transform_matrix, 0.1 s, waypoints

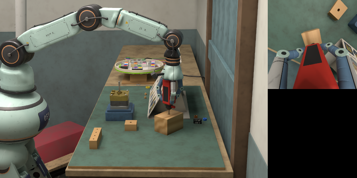R 652 -100 148, -4 0 -100, -8 100 0, 38, tips 0 -26 144, 34 11 146, -11 16 144. Base. Camera 614 -1718 693, -7 95 -29, 100 6 -2
matrix: -0.996 -0.081 -0.036 0.652 -0.081 0.997 -0.005 -0.100 0.037 -0.002 -0.999 0.148; gripper: 0.038; thumb: 0.000 -0.026 0.144; index: 0.034 0.011 0.146; middle: -0.011 0.016 0.144
base: 0.000 0.000 0.000

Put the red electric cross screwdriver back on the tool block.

matrix: -0.996 -0.081 -0.035 0.645 -0.081 0.997 -0.004 -0.118 0.035 -0.001 -0.999 0.152; gripper: 0.023; thumb: 0.001 0.012 0.119; index: -0.021 -0.014 0.101; middle: 0.025 -0.011 0.103
base: 0.000 0.001 0.000
